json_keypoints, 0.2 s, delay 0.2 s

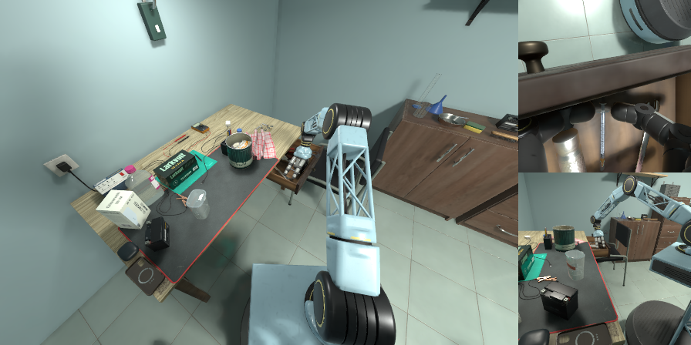R 786 -34 662, -38 8 -92, -68 65 34, 17, tips 0 -23 158, 30 124 157, 0 17 160, -30 125 157. Base. Head 2 48. Camera 19 206 1500, 67 2 -74, 3 -100 0
{"arm": {"points": [831.5, -43.4, 773.0, 798.4, -46.4, 656.3, 773.1, -22.1, 668.7], "thumb": [0.0, -23.2, 158.5], "index": [30.3, 124.3, 157.0], "middle": [0.0, 17.2, 160.0], "ring": [-30.3, 124.7, 157.1]}, "base": [0.0, 0.0, 0.000], "head": [0.034, 0.839]}

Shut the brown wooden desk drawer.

{"arm": {"points": [830.7, -43.8, 838.7, 797.0, -45.7, 722.3, 773.9, -22.9, 733.6], "thumb": [0.0, -20.7, 158.0], "index": [30.3, 124.1, 157.4], "middle": [0.0, 16.9, 159.9], "ring": [-30.3, 124.5, 157.5]}, "head": [0.035, 0.839]}
